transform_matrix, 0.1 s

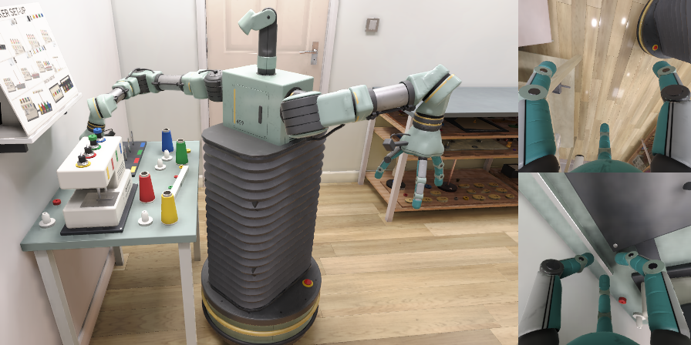R 469 -493 58, 24 -21 -95, 23 96 -15, 37, tips 0 -27 147, 23 13 147, -23 13 147. L 163 586 278, 0 0 -100, 0 -100 0, 142, tips 0 82 147, 71 -41 147, -71 -41 147. Base. Camera 989 814 698, -67 -58 -46, -66 75 3
right matrix: -0.942 0.231 0.244 0.469 0.182 0.961 -0.208 -0.493 -0.282 -0.151 -0.947 0.058; gripper: 0.037; thumb: 0.000 -0.027 0.147; index: 0.023 0.013 0.147; middle: -0.023 0.013 0.147
left matrix: 1.000 0.000 -0.002 0.163 0.000 -1.000 -0.001 0.586 -0.002 0.001 -1.000 0.278; gripper: 0.142; thumb: 0.000 0.082 0.147; index: 0.071 -0.041 0.147; middle: -0.071 -0.041 0.147
base: 0.000 0.000 0.000

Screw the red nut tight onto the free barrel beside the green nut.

right matrix: -0.903 0.230 0.363 0.512 0.170 0.967 -0.189 -0.493 -0.394 -0.109 -0.913 0.048
left matrix: 1.000 0.000 -0.003 0.163 0.000 -1.000 -0.001 0.586 -0.003 0.001 -1.000 0.278
